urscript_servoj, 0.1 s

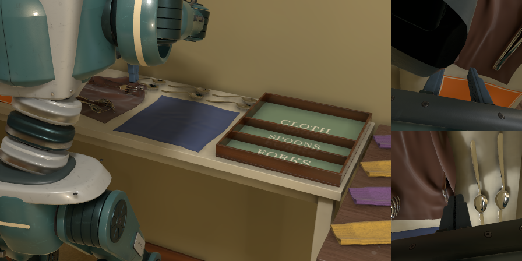R joints 71 5 -82 53 71 -84 -27, 558 -27 49, 0 -1 -100, 97 -26 0, 2. L joints 72 15 -74 56 70 -90 -67, 587 122 87, -1 0 -100, -96 26 1, 40. Torso joints 377. Base. Camera -992 -493 719, 87 16 -46, 18 -98 1
servoj([1.2479, 0.0793, -1.4350, 0.9251, 1.2415, -1.4690, -0.4708]) # right
rq_move(251) # right
servoj([1.2613, 0.2667, -1.2857, 0.9722, 1.2172, -1.5717, -1.1747]) # left
rq_move(163) # left
set_torso([0.377])
set_base([0.000, 0.000, 0.0000])

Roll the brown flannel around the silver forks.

rq_move(244) # right
servoj([1.2570, 0.2634, -1.2867, 0.9635, 1.2148, -1.5657, -1.1795]) # left
set_base([0.000, 0.000, -0.0001])
